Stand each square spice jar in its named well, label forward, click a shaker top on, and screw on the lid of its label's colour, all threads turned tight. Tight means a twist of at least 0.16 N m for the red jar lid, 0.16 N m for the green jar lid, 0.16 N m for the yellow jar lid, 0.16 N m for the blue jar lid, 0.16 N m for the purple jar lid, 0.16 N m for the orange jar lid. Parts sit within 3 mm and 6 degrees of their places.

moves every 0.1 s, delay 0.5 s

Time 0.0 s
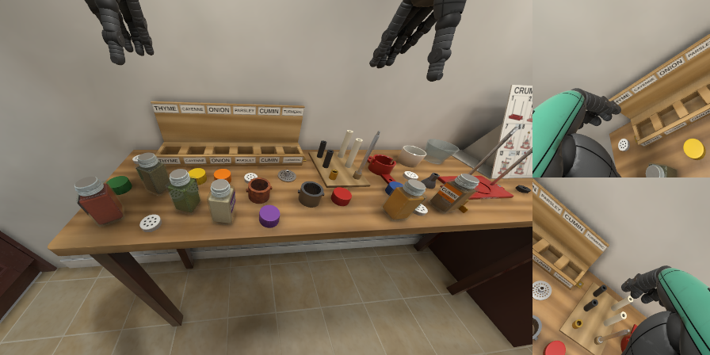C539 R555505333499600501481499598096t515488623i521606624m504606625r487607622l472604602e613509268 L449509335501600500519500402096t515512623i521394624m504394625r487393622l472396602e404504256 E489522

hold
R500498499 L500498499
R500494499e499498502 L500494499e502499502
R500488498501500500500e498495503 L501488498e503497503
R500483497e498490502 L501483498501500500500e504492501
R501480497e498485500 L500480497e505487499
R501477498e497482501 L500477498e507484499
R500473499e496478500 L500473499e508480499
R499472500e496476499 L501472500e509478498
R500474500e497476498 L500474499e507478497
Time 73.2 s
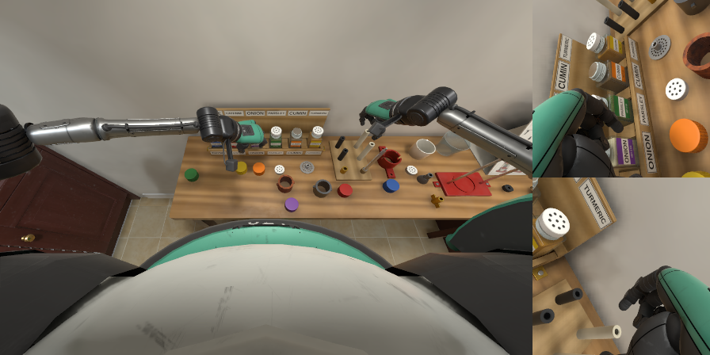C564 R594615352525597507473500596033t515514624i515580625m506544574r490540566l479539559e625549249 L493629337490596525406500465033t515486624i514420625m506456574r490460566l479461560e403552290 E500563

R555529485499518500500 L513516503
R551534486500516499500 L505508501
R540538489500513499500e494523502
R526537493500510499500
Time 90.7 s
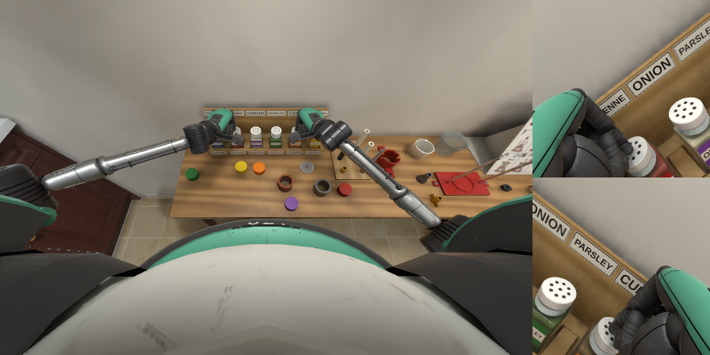C563 R531626366485593533483465592000t521544580i518546624m506543574r490540567l478539560e593588260 L471627363515593533484536408000t521456580i517451625m506457574r490460566l478461560e396566275 E500563

R475483501i500501500e486504510 L475483501
R460490498i500501500e474509511 L461490497i500499500
R454497497e467511511 L454496498i500498501
R464507499i500502501e472510506 L463508499i500498501
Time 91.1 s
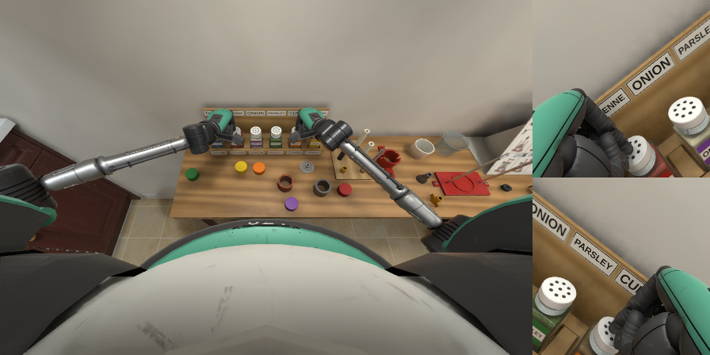C563 R531625365485594531483467593000t521544580i517548625m506543574r490540567l478539560e594587259 L471626361515594532484534407000t521456580i517451625m506457574r490460566l478461560e395565274 E500563

R480517501i500502501e482507501 L479517501i500498501
R493518501e491504498 L493519501
R499515500e496503497 L499515501
R501511499e498502497 L501512499i499499500
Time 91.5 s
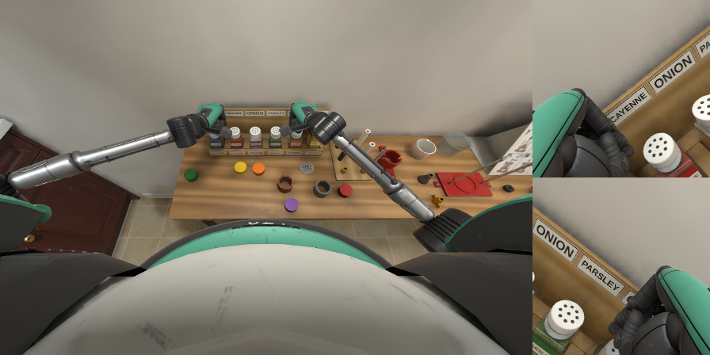C564 R519620364485594530483468593000t521544580i518546624m506543574r490540567l478539560e585590263 L460621361514594531484533407000t521456580i518455624m506457574r490460566l478461560e387557268 E500563

R501515499e498502497 L501516498
R501517501i499499500e498502498 L500517500i499499500
R501518502e498502498 L500518501i499498501
Ri500498499e499502498
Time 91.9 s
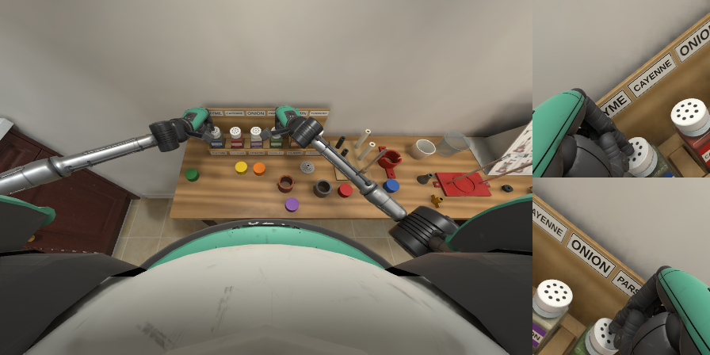C564 R512625364486594530483468593000t521544580i518548625m506543574r490540567l478539560e580592263 L452626361514594531484533407000t521456580i518453624m506457574r490460566l478461560e386558266 E500563

hold
Ri500498499 L500519501
hold
hold
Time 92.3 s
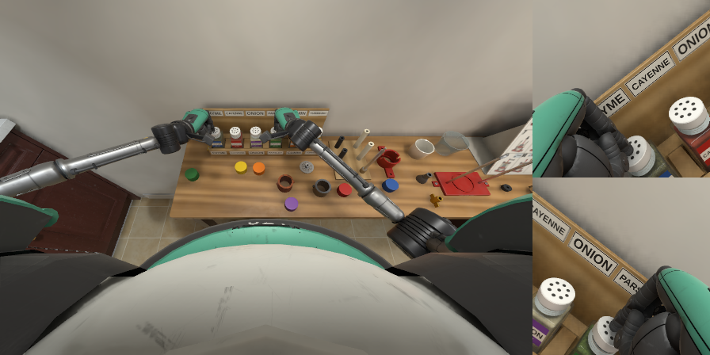C563 R511626365485593532483465592000t521544580i517550625m506543574r490540567l478539560e579592264 L452627362515593533484535408000t521456580i517453624m506457574r490460566l478461560e386559268 E500563

hold
hold
hold
hold
hold
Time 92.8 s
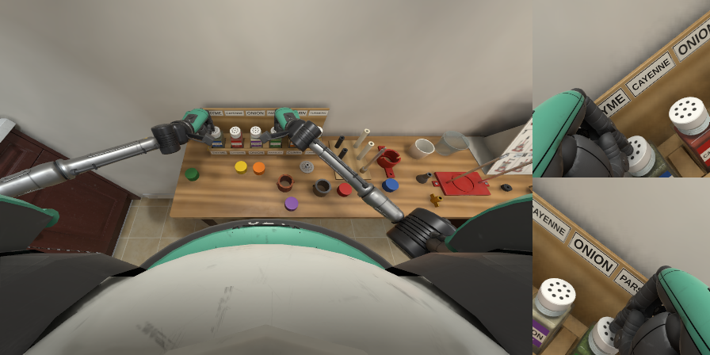C563 R511626366484593533483465592000t521544580i517548624m506543574r490540567l478539560e579592264 L452627362515593533484535408000t521456580i517452625m506457574r490460566l478461560e386559268 E500563

hold
Li499497501
hold
Ri499500500 L500518501
R503506500 L500507501i500498500
R505491499i500501500 L500491500i500499500
R515486491497497497500 L498481495496500503500
R526486479499493495500 L496476483495501505500i500502500
R537495464499486492500i500502501 L493480468492503509500
R543501457499481489500i500502501 L491482458488505514500
R546504455500478487500e564454480 L490485454486507517500
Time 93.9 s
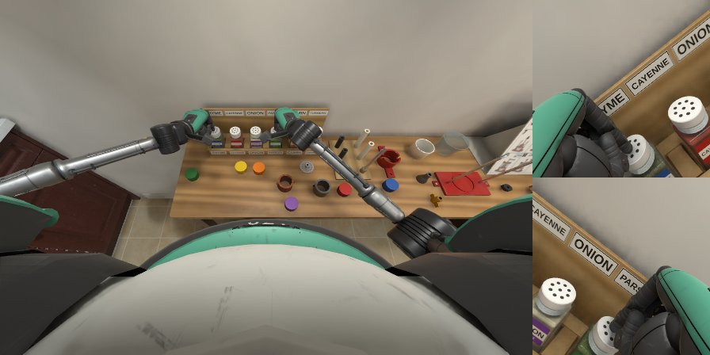C563 R511625364485594531483466593000t521544580i517549625m506543574r490540567l478539560e580592263 L452626361515594532484534407000t521456580i517449625m506457574r490460566l478461560e386559267 E500563

R546507457501478487500e560446479 L489487455486507518500i500501500
R540507463501482490500 L490491462489506514500
R532506470500487493500 L492494470493505510500
R519504480500492496500 L495497481496503505500
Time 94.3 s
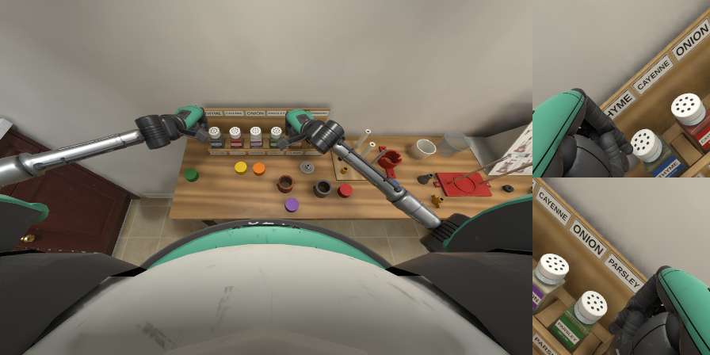C563 R525622352491596528464471589000t521544580i518547624m506543574r490540567l478539560e599584256 L448617350504598521478522405000t521456580i517451625m506457574r490460566l478461560e380549262 E500563

R509502491
hold
R500500501 L500500501
hold
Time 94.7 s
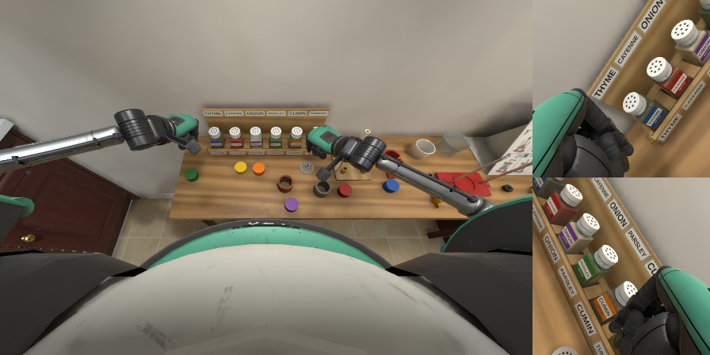C564 R540624338498596528441476577000t521544580i518548625m506543574r490540567l478539560e615569250 L444614334487599508468504405000t521456580i517453624m506457574r490460566l478461560e377543258 E500563

B500504500
B500515499
B500528499
L495501500500500500500 B500539499
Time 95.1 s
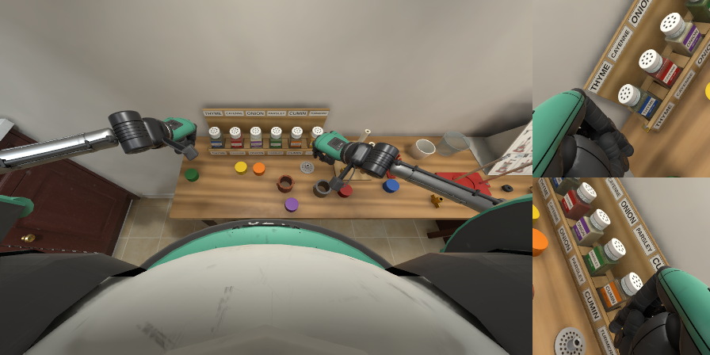C563 R544625334499596528437477574000t521544580i518548625m506543574r490540567l478539560e620561247 L443613331484599506466501406000t521456580i517453624m506457574r490460566l478461560e376541256 E500563

B499545499
B499546498
B499542498
B500533499
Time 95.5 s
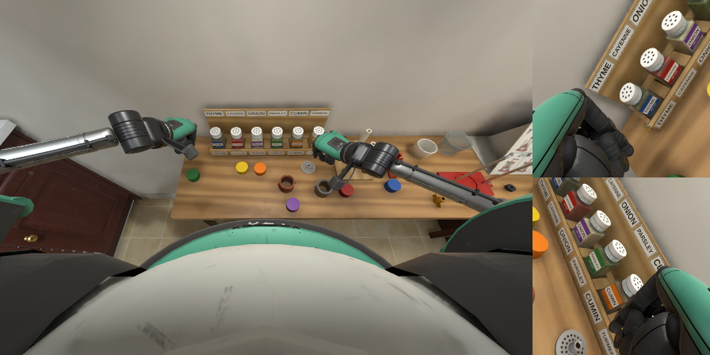C564 R543625334498596528437477574000t521544580i518548625m506543574r490540567l478539560e618562247 L442612331483598506466500406000t521456580i517453624m506457574r490460566l478461560e374541256 E500563

B500520499
hold
hold
hold
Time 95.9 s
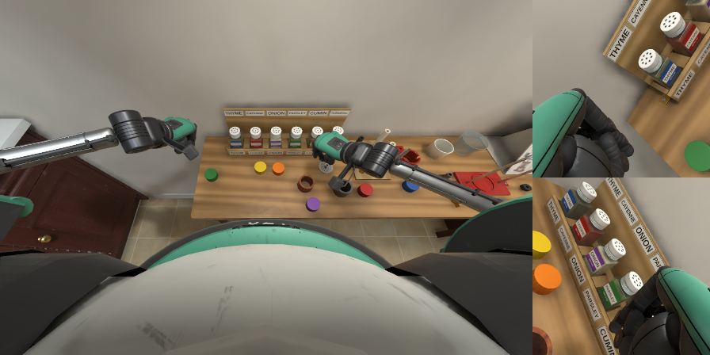C564 R545624334499596528437478574000t521544580i518548625m506543574r490540567l478539560e622562247 L444613331484599506466500406000t521456580i517453624m506457574r490460566l478461560e378541256 E500563

hold
hold
L497501500
R499500500
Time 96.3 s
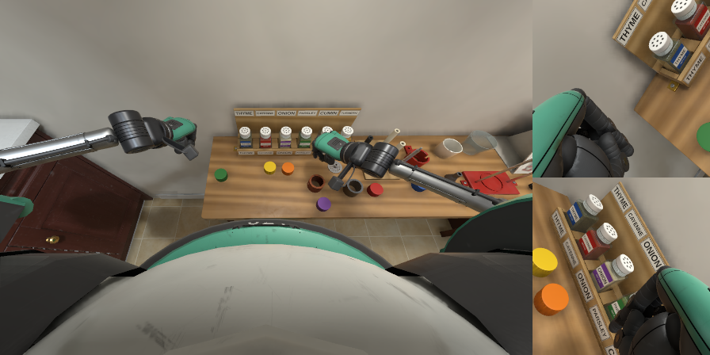C564 R544624334499596528437478574000t521544580i518548625m506543574r490540567l478539560e621562247 L443613331484599506466500406000t521456580i517453624m506457574r490460566l478461560e377541256 E500563

hold
hold
hold
R483501499 L491500500
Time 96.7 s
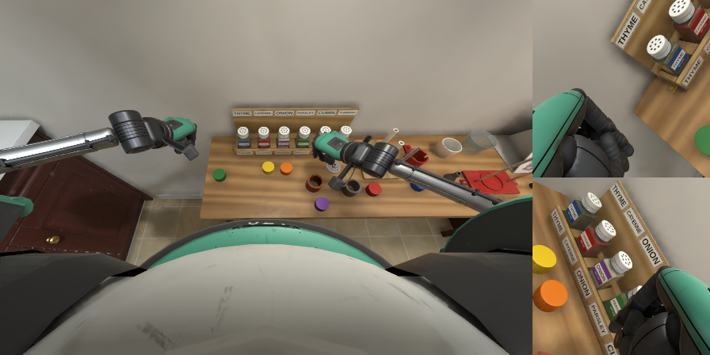C564 R544625334499596528437477574000t521544580i518548625m506543574r490540567l478539560e620562247 L443613331484598506466500406000t521456580i517453624m506457574r490460566l478461560e377541256 E500563

R464503499 L481500500
R444505498 L469500499
R436506497 L462500499
R430506496 L459500499
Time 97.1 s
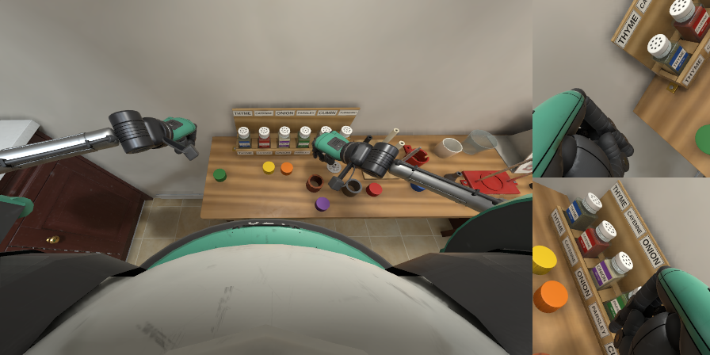C564 R544625334499596528437477574000t521544580i518548625m506543574r490540567l478539560e620562247 L443613331484598506466500406000t521456580i517453624m506457574r490460566l478461560e376541256 E500563

R430506497 L460499499
R430506497 L468499499
R431506497e443527515 L477500500
R430506497 L487500500
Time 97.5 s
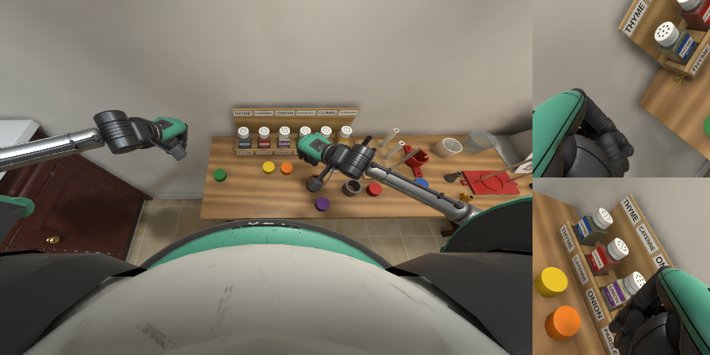C564 R528627334499596528437478574000t521544580i518548625m506543574r490540567l478539560e613572249 L435613331484598506466500406000t521456580i517453624m506457574r490460566l478461560e375538252 E500563

R431507497
R430507497
R432506497
R442505497
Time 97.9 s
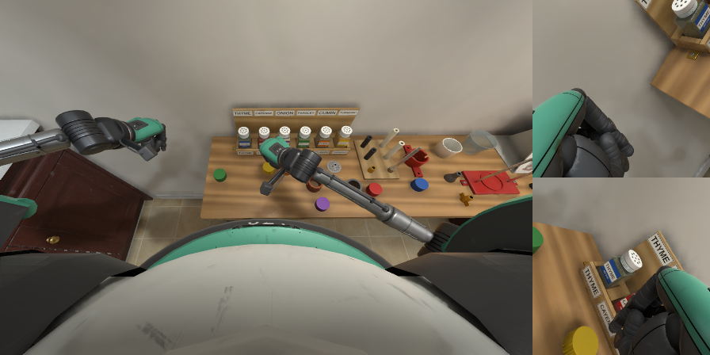C564 R500629332499596528437478574000t521544580i518548625m506543574r490540567l478539560e591589255 L420613331484598506466501406000t521456580i517453624m506457574r490460566l478461560e373531243 E500563

R456504498
R476503499
R492501500
hold
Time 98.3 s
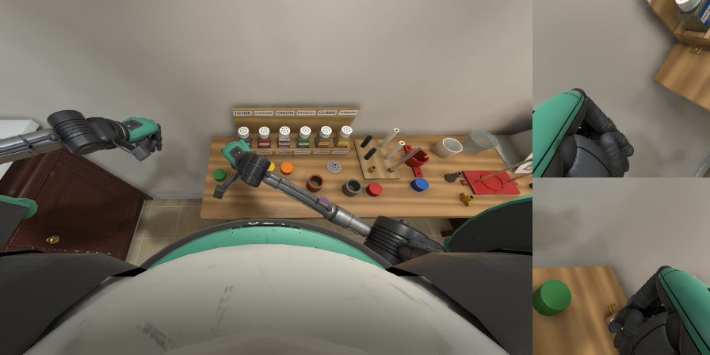C564 R468633331499596528437478574000t521544580i518548625m506543574r490540567l478539560e560597261 L418613331484598506466500406000t521456580i517453624m506457574r490460566l478461560e373530242 E500563

hold
R501500500500499500500
L500500500
Rt500500503i499503501m500500501
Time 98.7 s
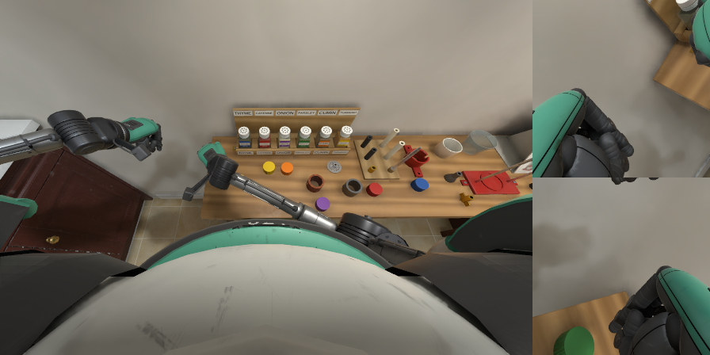C564 R456634330499596528437478574000t521544580i518548625m506543574r490540567l478539560e549596262 L418613331484598506466501406000t521456580i517453624m506457574r490460566l478461560e373530242 E500563

Rt499498518i499517504m500501512
Rt497481538i501536504m499512533
Rt495458540i504543501m499542546
Rt496448525i507538497m500555537l501500500
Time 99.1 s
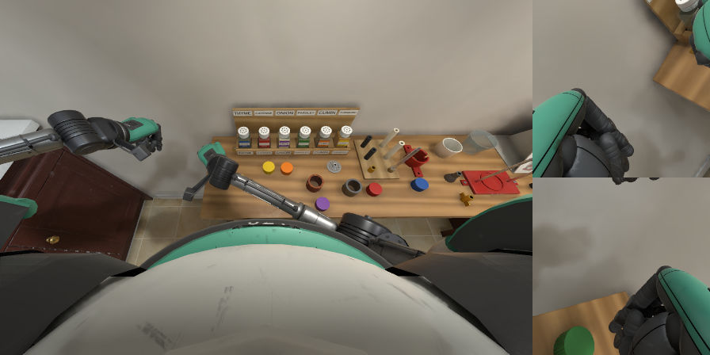C564 R456634330499596528436478574000t521544580i518548625m506543574r490540567l478539560e549596262 L418613331484598506466501406000t521456580i517453624m506457574r490460566l478461560e373530242 E500563

Rt498463507i506526495m502548517
Rt499480498m502528503
hold
hold
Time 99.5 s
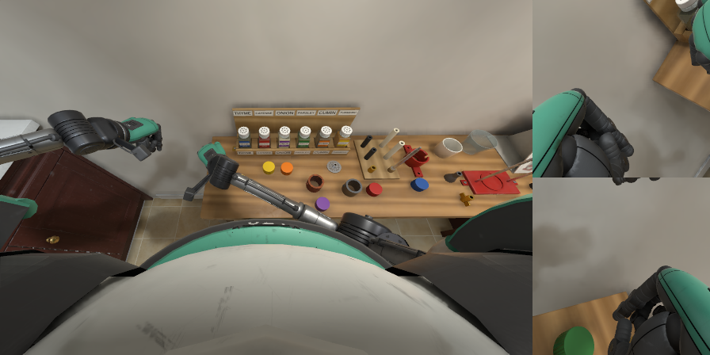C564 R456634330499596528436478574025t518528617i518580629m505555608r490540567l478539560e549596262 L418613331484598506466501406000t521456580i517453624m506457574r490460566l478461560e373530242 E500563

hold
R499505499t500507501i500494500m500495499e501499502
R499510499t500511501i500489500m500489499
R500514500t500512501i500488500m500488500
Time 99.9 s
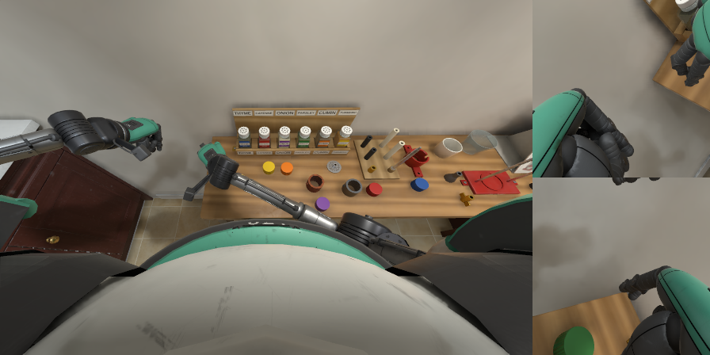C564 R456634330499596528436478574096t515489623i524604625m507605626r490540567l479539560e549596262 L418613331484598506466501406000t521456580i517453624m506457574r490460566l478461560e373530242 E500563

R500513500t500512500i500489500m500487500
R499513500t500510500i500494500m500488500
R499513499t500505500i500494500m500495500
R500514499t500502500i500499500
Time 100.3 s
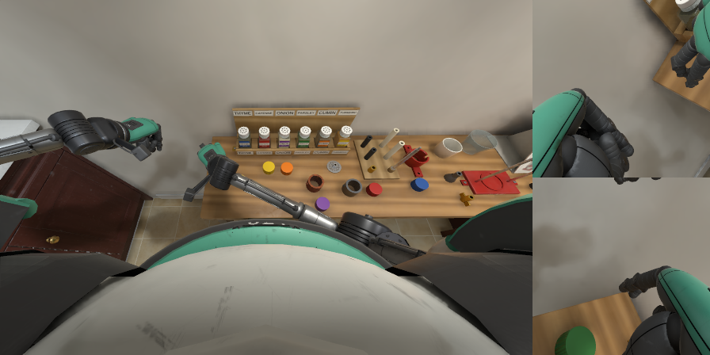C564 R456636330499596528436478574090t515495624i524598625m507601625r490540567l479539560e549596262 L418613331484598506466501406000t521456580i517453624m506457574r490460566l478461560e373530242 E500563

R500513500t500506500i500497500m500499500r500500499l500500499
R500513500t500502500i500499500m500498500l501500500
R500513500t500503500i500497500
R500513500t500499500i500499500e500499502
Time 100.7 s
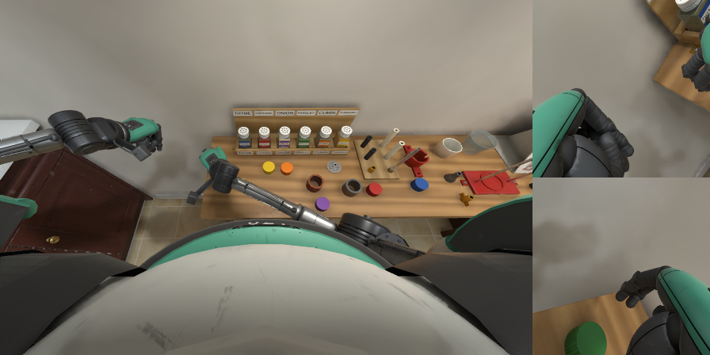C564 R456641330499596528436478574066t515506624i524588625m507587625r490540567l479539560e549596262 L418613331484598506466500406000t521456580i517453624m506457574r490460566l478461560e373530242 E500563

R500512500e501498505
R500512500i500501500e501498506
R500512500t500499500e501498505
R501507500e501499504
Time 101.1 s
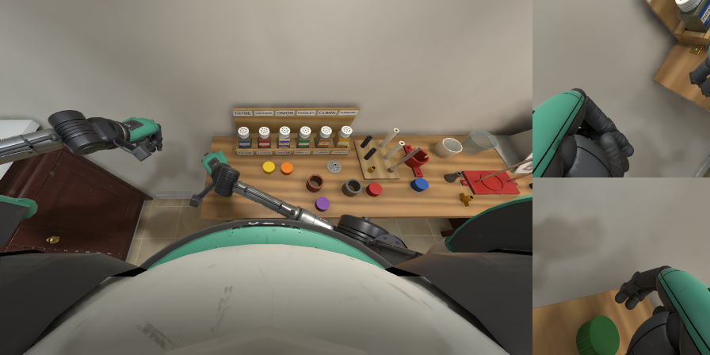C564 R456646330499596528436478574061t515510624i524585625m507586625r490540566l479539559e548596261 L418613331484598506466501406000t521456580i517453624m506457574r490460566l478461560e373530242 E500563

R501504500
hold
hold
Rt501503500i500497500m500497500
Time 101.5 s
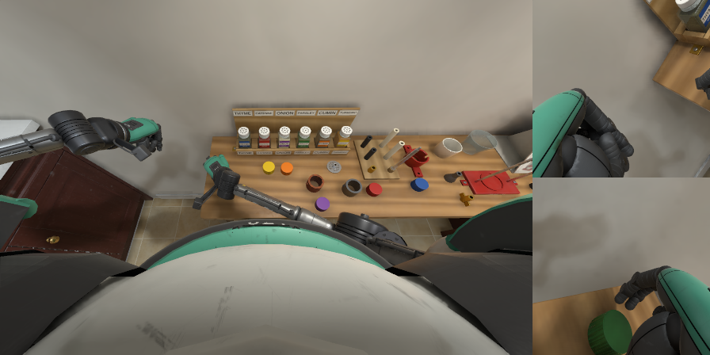C564 R455652330499596528436478574061t515509624i524585625m507585625r490540566l479539560e548595263 L418613331484598506466501406000t521456580i517453624m506457574r490460566l478461560e373530242 E500563

Rt501508500i500491500m500492500
Rt501512500i500488500m500488500
Rt501512500i500488500m500488500
Rt501511500i500490500m500489500
Rt501500500i500501500m500499500
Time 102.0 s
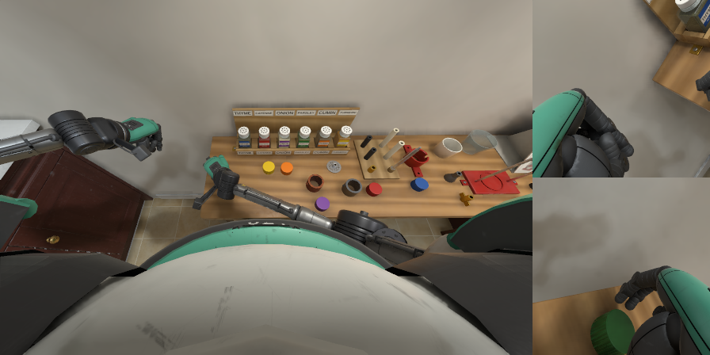C563 R455652330499596527436478574060t514509624i524584625m507585625r490540566l479539560e548595264 L418613331484598506466501406000t521456580i517453624m506457574r490460566l478461560e373530242 E500563

Rt502511498i499497499m499496498r500500499l500500499
Rt502522495i499492498m499491496r500500497l500500497
R502500500t503530493i499487497m499487495
R504488500t503528493m500487496r500500497l501500497
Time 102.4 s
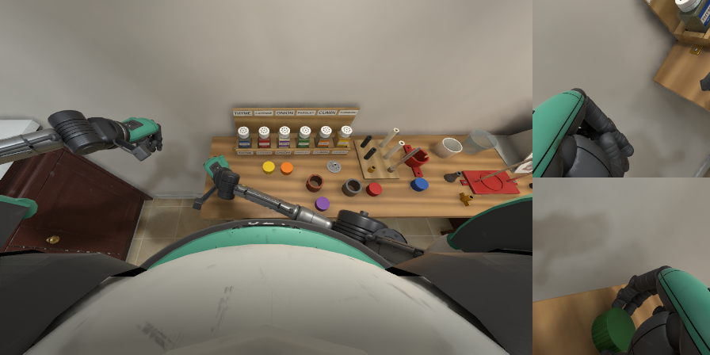C564 R455652330499596528436478574043t514516625i524572626m507574626r490540566l479539560e548595264 L418613331484598506466501406000t521456580i517453624m506457574r490460566l478461560e373530242 E500563

R509473501500501500500t503529493i498485497m500485496r500500497l501501497
R523461502500502500500
R538458502499503499500r500500497l500500498
R550461502498504498500r500501497l500500498e541498501
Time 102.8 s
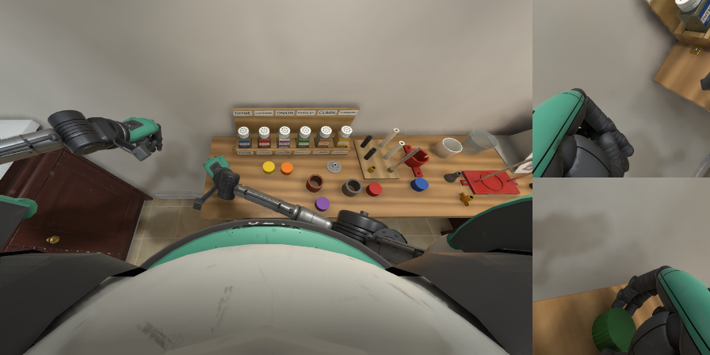C564 R455652330499596528436478574041t515518624i524573625m506574625r490540564l479539557e548595263 L418613331484598506466501406000t521456580i517453624m506457574r490460566l478461560e373530242 E500563

R555464503497505497500e542495501
R557468504496506497500e541493500
R558471504496507497500t502529492r500501498l500501498e540492498
R559473504496507497500
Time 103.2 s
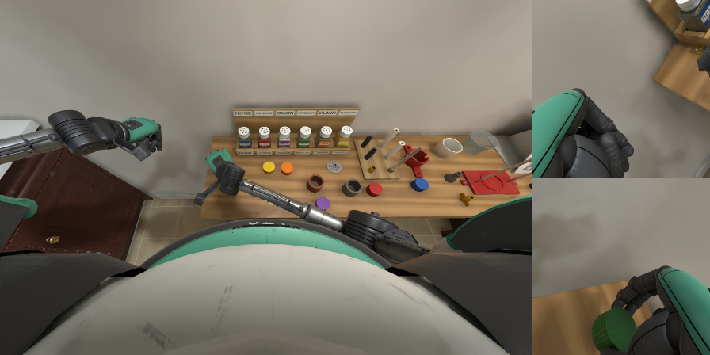C564 R462641331499596528438478575040t515518624i524572625m506574625r490540561l479540555e553596263 L418613331484598506466501406000t521456580i517453624m506457574r490460566l478461560e373530242 E500563

R560474503496507497500
R560475503496507497500r499501499l500501499
R561477503495507497500
R561478504495507497500
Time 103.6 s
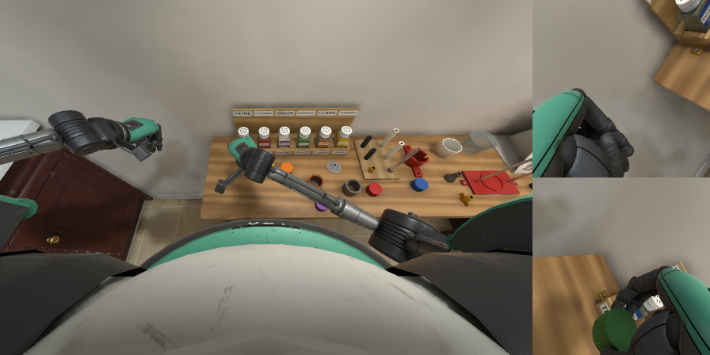C564 R484627332504597524443483580040t515518624i524571625m506573625r490541558l479540553e570594263 L418613331484598506466501406000t521456580i517453624m506457574r490460566l478461560e373530242 E500563

R561478504496507497500
R562479504496507497500
R562480504496506498500
R562481504496505498500e540465487
